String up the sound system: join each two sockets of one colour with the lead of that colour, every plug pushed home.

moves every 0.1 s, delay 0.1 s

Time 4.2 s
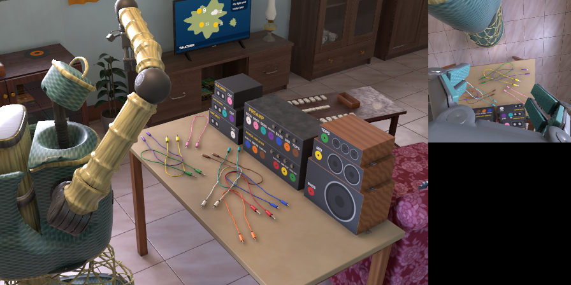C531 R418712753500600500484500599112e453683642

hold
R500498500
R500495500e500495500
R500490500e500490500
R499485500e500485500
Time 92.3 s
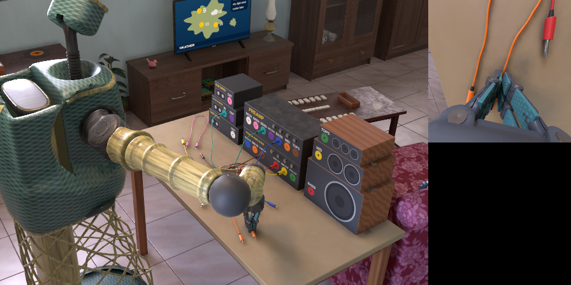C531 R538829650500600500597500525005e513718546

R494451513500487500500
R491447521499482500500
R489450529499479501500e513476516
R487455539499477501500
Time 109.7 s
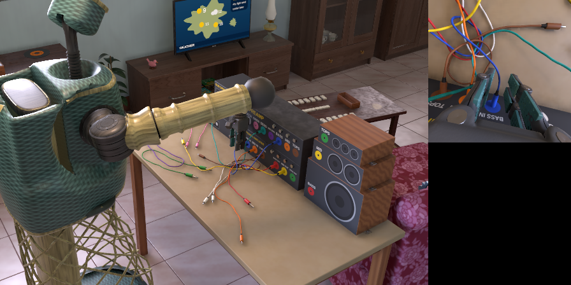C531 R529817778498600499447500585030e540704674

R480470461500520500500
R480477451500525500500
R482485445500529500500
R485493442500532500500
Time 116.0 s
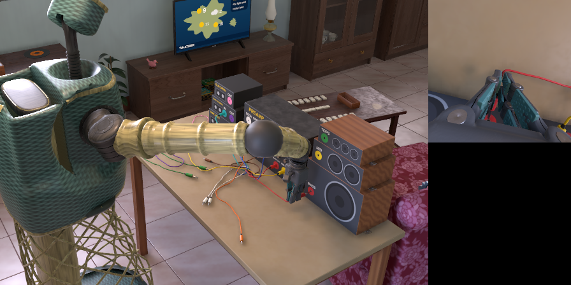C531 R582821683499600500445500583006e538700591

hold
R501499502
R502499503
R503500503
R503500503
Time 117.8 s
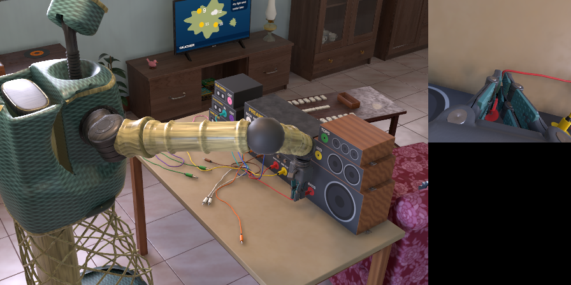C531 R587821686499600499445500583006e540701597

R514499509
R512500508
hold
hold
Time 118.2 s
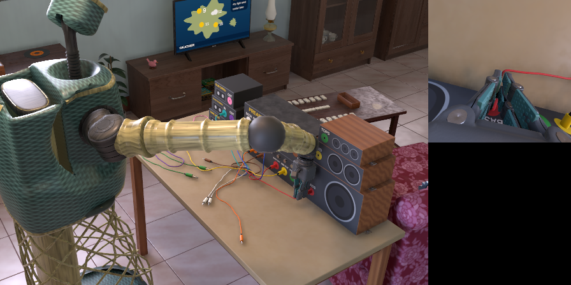C531 R590821688498600499445500583006e541701600

hold
R502499501
R499499499501500498524
hold
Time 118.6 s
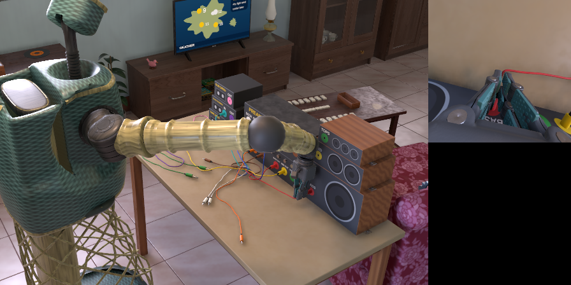C531 R590821688498600499445500583006e541701599

R499499500
hold
R499500499500500500520
R499500499
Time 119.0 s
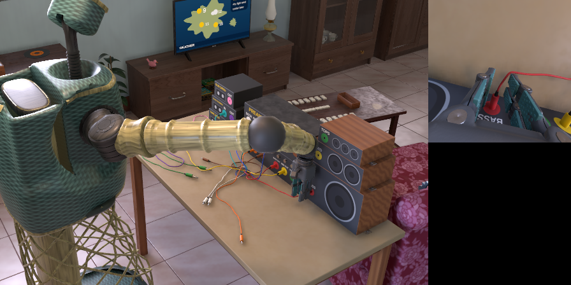C531 R590821688499600500445500583030e541701599

R498500501
hold
R498498501500500500504
R499493500
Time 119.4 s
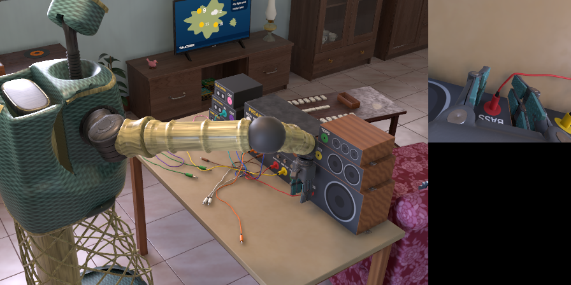C531 R590821688500600500445500583049e541701598

R499486500500500500526
R499480501
R498477501500500501540
R498474500
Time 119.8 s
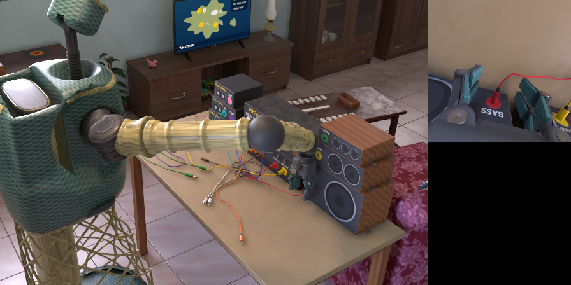C531 R590816688500600500445500584080e540699597

R498473499
R499473500
R499472501
R498473500
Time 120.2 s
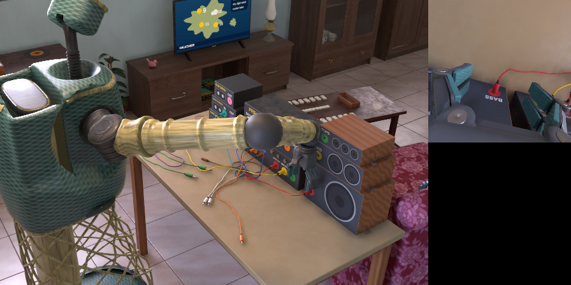C531 R590805688499600500445499584105e538695593

R496475499500500500460
R487478501500500500460
R477479505499500500460
R467476516499500500460
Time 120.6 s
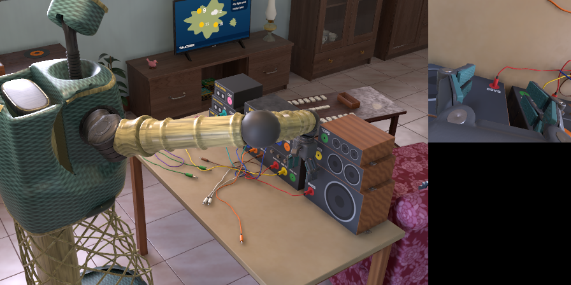C531 R587794688500600500445499584089e535691590

R459472527500500500464
R456473535
R457476538
R457480541
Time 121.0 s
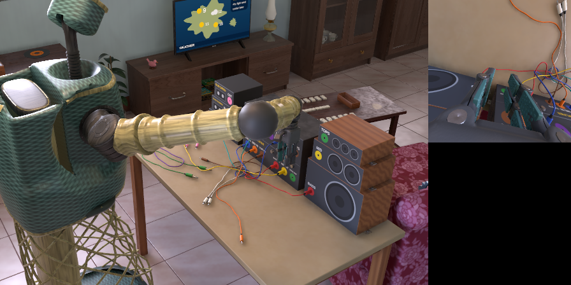C531 R571783698500600500445500584030e533683592

R457482543
R457485544
R457488545
R457493546
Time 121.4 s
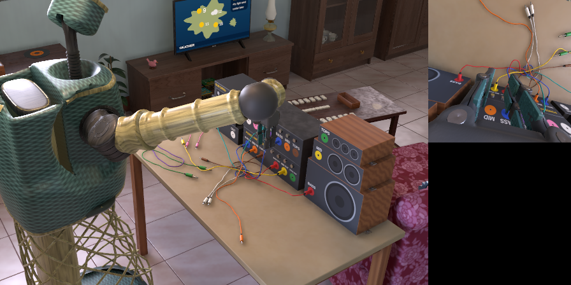C531 R552775716500600500445500584030e534675605

R457496547
R457499547
R458501547e498488552
R458505547
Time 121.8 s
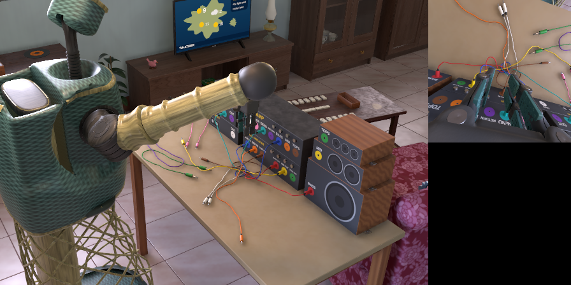C531 R533773735500600499445501584030e534668626

R459508548
R460511547
R460514547
R460517546e490503558
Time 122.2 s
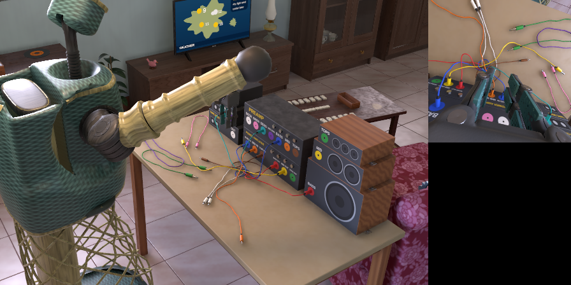C531 R515776756500600499445501584030e532665650

R460520546501499500500
R461523545501497500500
R463525544501493500500
R466526541501482501500
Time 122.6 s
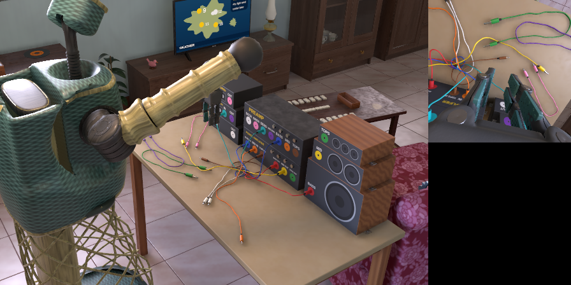C531 R497784775500600499443501582030e527668675

R468527537501471501500e492527544
R472526533501466500500
R475525530501465500500
R478525528501465500500
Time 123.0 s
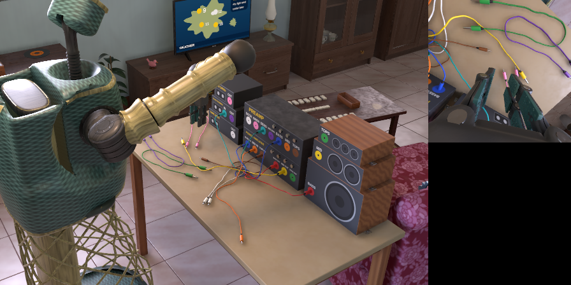C531 R483796791500600499417500556030e523679696

R479527527501465500500
R478530527501465500500
R477533527501466500500e488531531
R478536525501472500500
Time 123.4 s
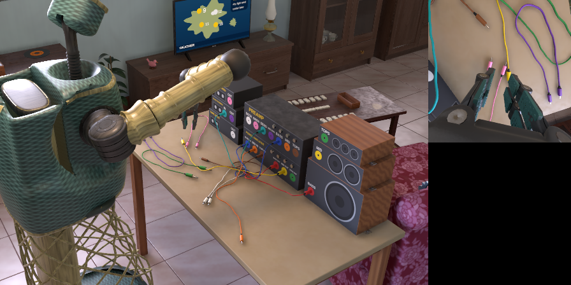C531 R473807803500600499400500507030e520694709

R481536522501480500500
R488529515501489500500
R494521508
R497512504
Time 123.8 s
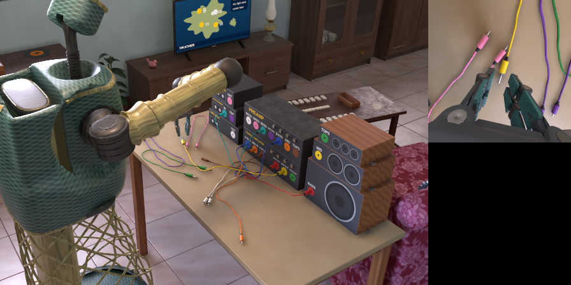C531 R465822813500600500403500475030e514706720

R498506501
hold
R501500500
hold
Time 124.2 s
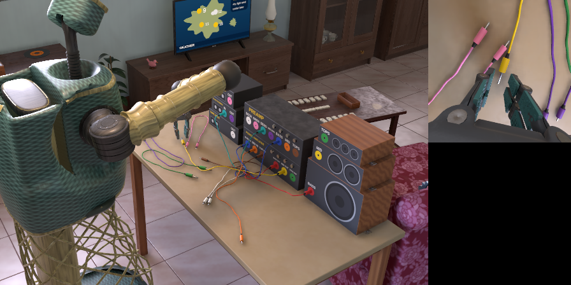C531 R464825814500600500403500475030e513709722

hold
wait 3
R500500499
hold
hold
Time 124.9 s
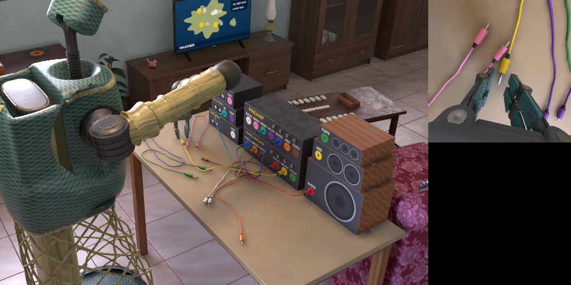C531 R464825814500600500403500475030e513709722

hold
R500505498500501500490
R500509497
R500508498500501500500
R500505500
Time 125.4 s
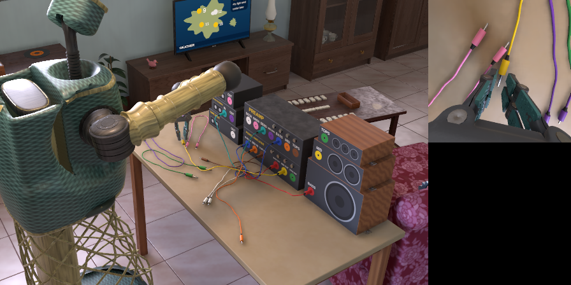C531 R464827813500600500403500476020e514710722

R499506500
R499507500
R500506500
R500504500
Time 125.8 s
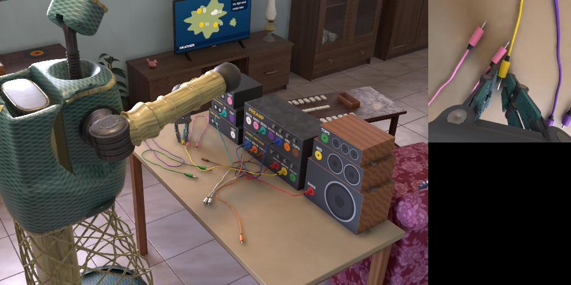C531 R464830813500600500403500476020e513711722

hold
hold
R500501500500500500490
R500501500500500500490
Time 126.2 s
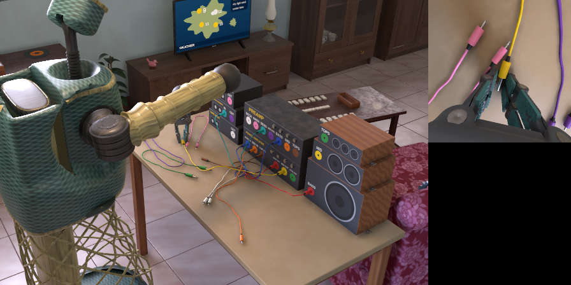C531 R464831813500600500403500476020e513712723

R500501500500500500490
R500501500500500500493
hold
hold
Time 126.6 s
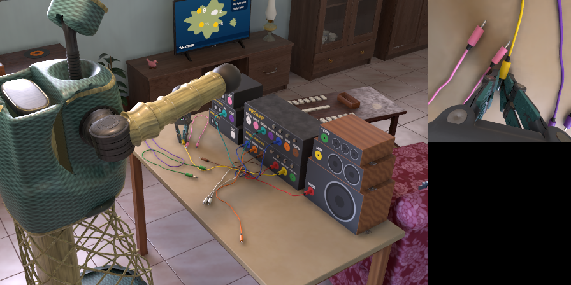C531 R464831813500600500403500476014e513712723

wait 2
R493497499500496500500
R486493498500492500500
R480493498500488500500
R479497498500486500500
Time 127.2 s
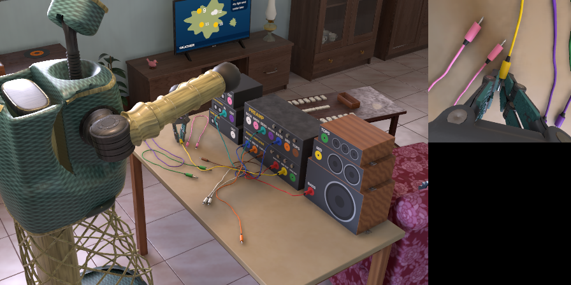C531 R460829812500600500405500469014e513711723

R482502498500489500500
R486504498500494500510
R492503499
R498501500500499500500
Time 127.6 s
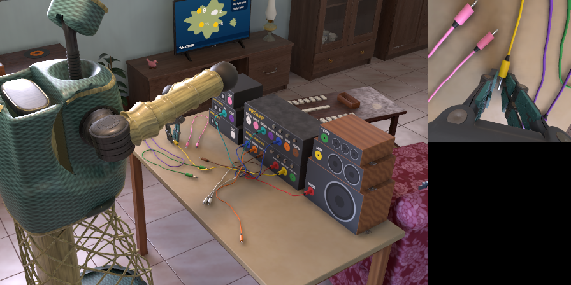C531 R453830811500600500410500456024e511711725

hold
R501499499500500500506
R504498492
R508496485e508491490
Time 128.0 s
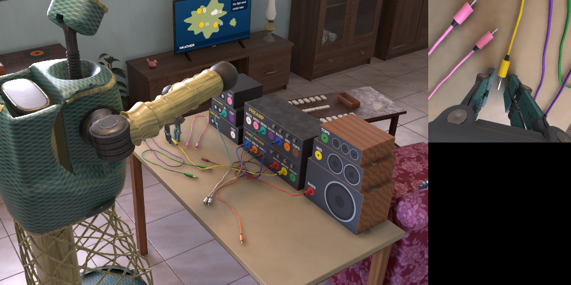C531 R453830811500600500411500455030e510712726

R510495482e510489487
R510495482e510491487
R510495482499500500500e511491485
R510495482
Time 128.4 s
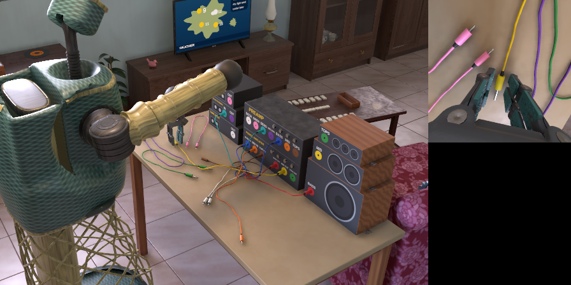C531 R457828803500600501410500455030e515707720

R509495482
R509495483
R506497490
hold
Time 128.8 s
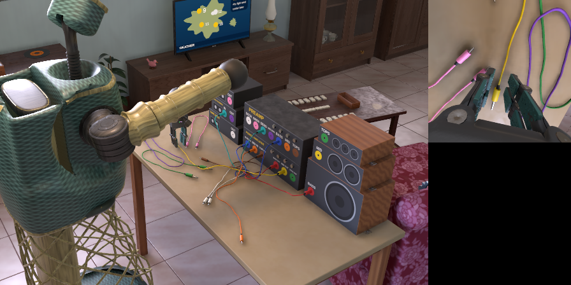C531 R462826796500600500410500455030e519704714

hold
hold
hold
R500505498500498500488
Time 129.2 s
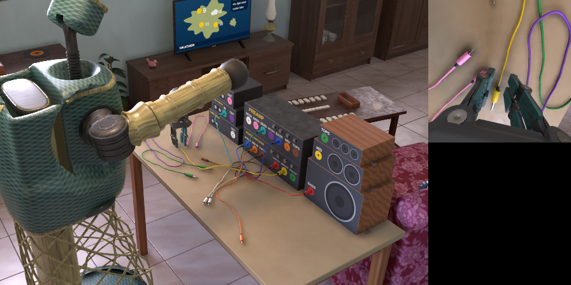C531 R462826796500600500410500455030e520704713

R499509497500496500500
R499510498500497500500
R500509500
R500507500
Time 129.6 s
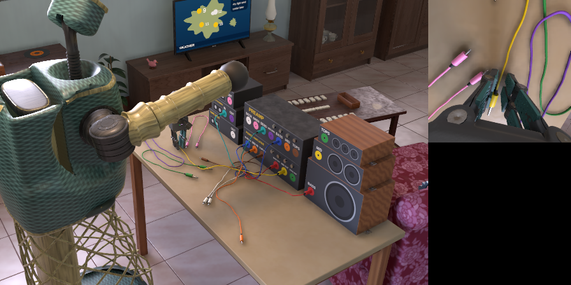C531 R461829795500600500412500452018e520706714

R500505500
hold
hold
R501501498
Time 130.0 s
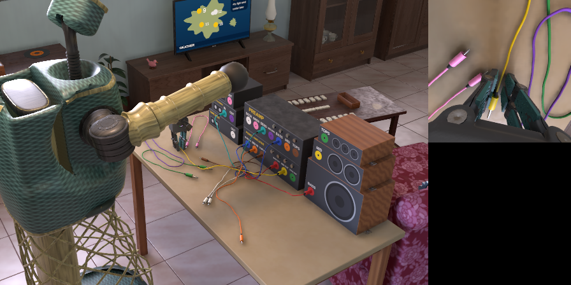C531 R462831795500600500412500452018e520707714

hold
R501501498
R500501498500500500482
R500501499
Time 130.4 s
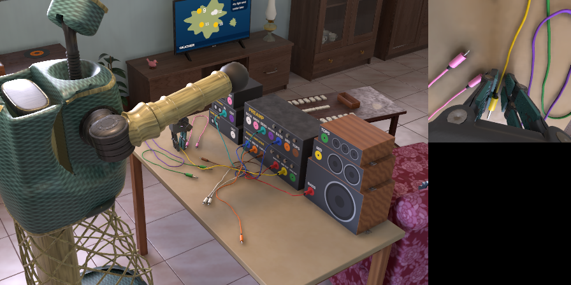C531 R462831795500600500412500452018e520707714

hold
hold
R501498500
R502485498499501500500
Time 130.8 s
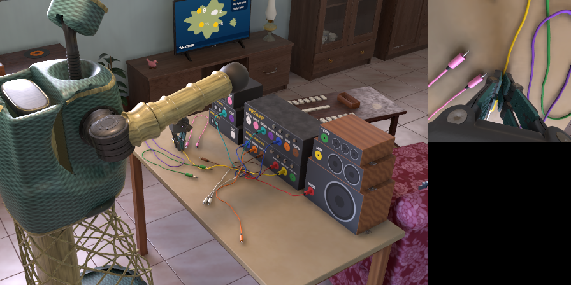C531 R462831794500600500412500452005e520707713

R504468494499503500500
R513455486500507500500
R521450476500510500500
R529453467500512500500
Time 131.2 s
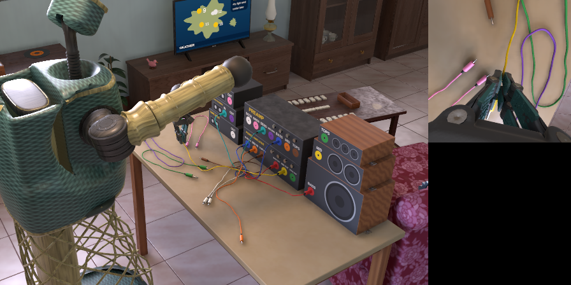C531 R466816790500600500409500459005e523699707

R534460461499514500500
R537466458499515500500e517471445
R539471456499516500500e515474442
R541475454499517500500e514479439
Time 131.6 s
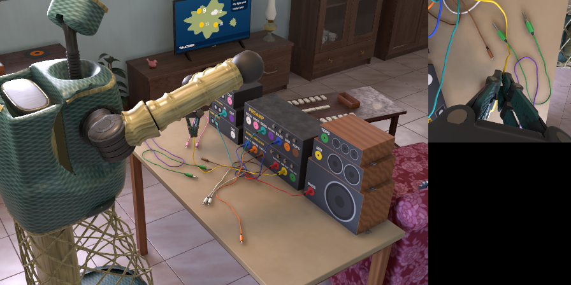C531 R481799773500600501402500478005e531684685

R542479452499517500500e512484438
R543481452499518500500e510486436
R543483452499519500500e507490436
R544485452499519500500e504492436
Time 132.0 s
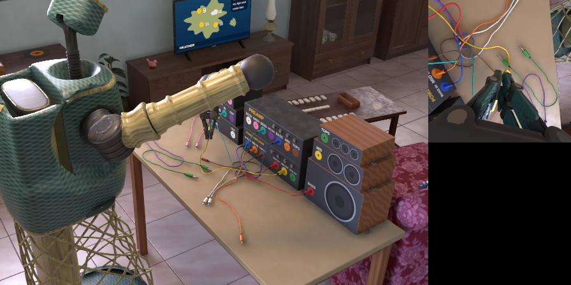C531 R499790753500600501400500505005e536677658

R544487451499518500500
R544488451499519500500
R544488451499519500500
R545489451499519500500
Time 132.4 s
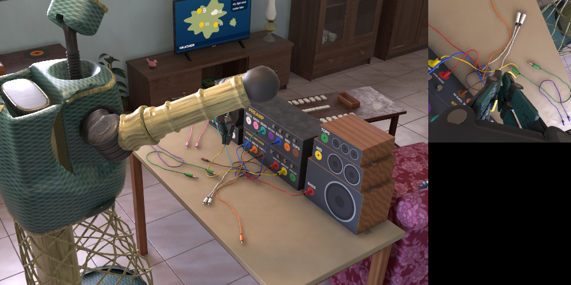C531 R518784732499600501405499533005e537675629

R545490452499518499500
R546491452499518499500
R547492452499518500500
R547493452499517500500
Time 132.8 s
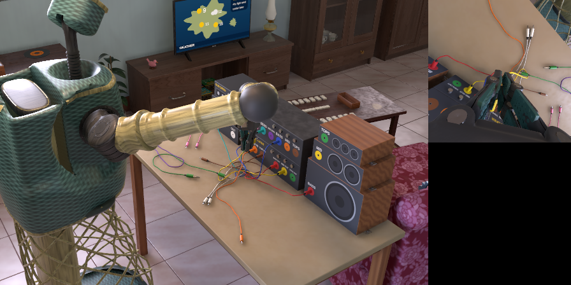C531 R538780711499600501418499557005e534677603

R547493453499516499500
R548493454499515499500
R549494456499514499500
R549495459499512499500
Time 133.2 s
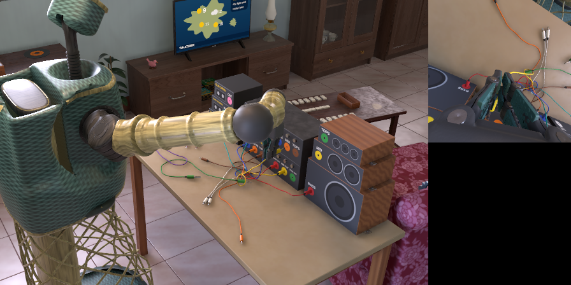C531 R559777691499600501433499574005e529682583

R548496464499511500500
R542497476499508500500
R535499488499504499500
R524500499
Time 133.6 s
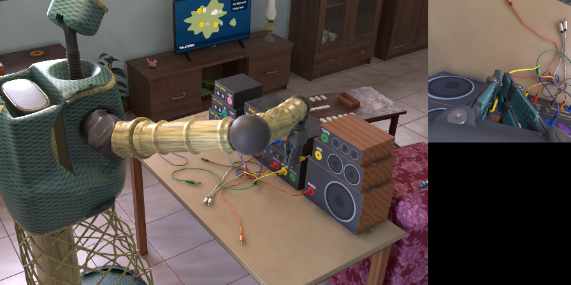C531 R578776679499600501444499583005e527687575

R514500505
R506500504
R502500502
hold
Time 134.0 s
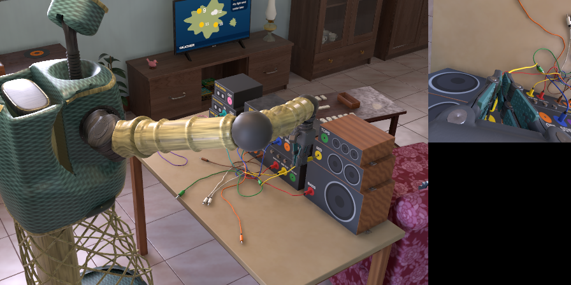C531 R584776680499600500444500583005e528686578

hold
hold
hold
hold
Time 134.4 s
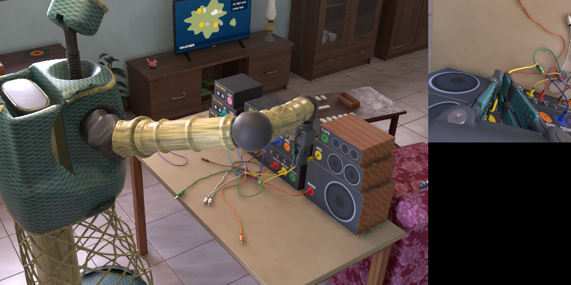C531 R584776680500600500444500583005e529686578

hold
R499498501
hold
R499499500
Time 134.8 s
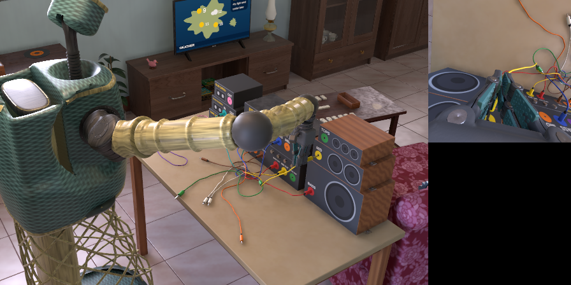C531 R584776680500600500444500583005e529686578

hold
hold
R501499502
R502498503
R503498503
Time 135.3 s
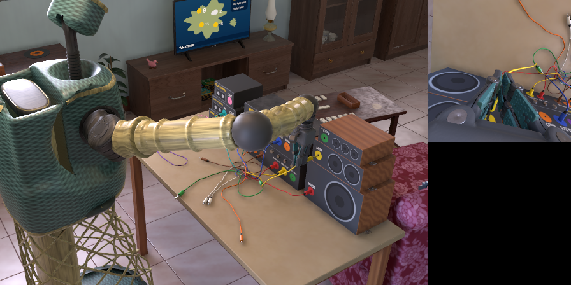C531 R584776680500600500444500583005e529686578

R503499503
R504500504
R504500504
R503499503
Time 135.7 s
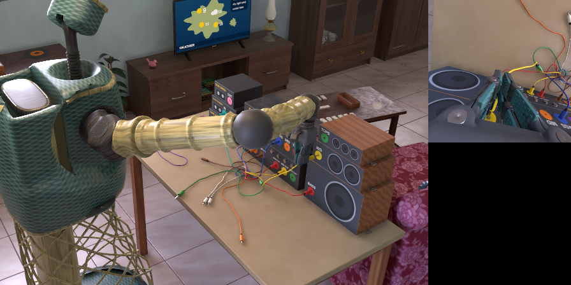C531 R586775681500600500444500583005e529686580

hold
R499499500
hold
R500499501
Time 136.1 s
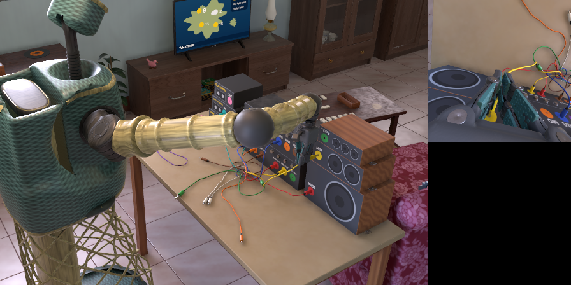C531 R587775682500600500444500583005e530686581

R504499503
R507500506
R510500508
R511499508
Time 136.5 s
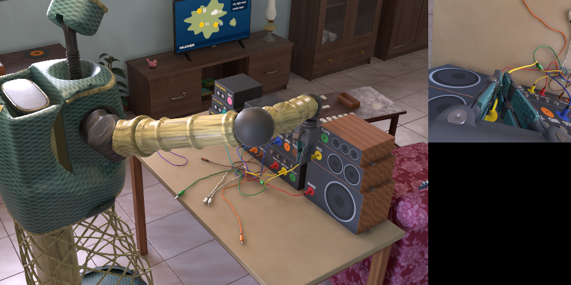C531 R588775683499600500445500583005e531685583

R512499508
R512499509
R509499507
hold
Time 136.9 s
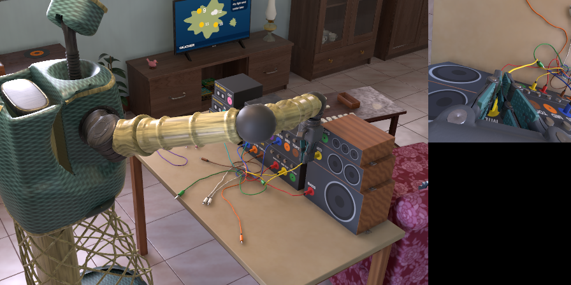C531 R591775685498600499445500583005e532685587

R507499505
R507499506
hold
hold
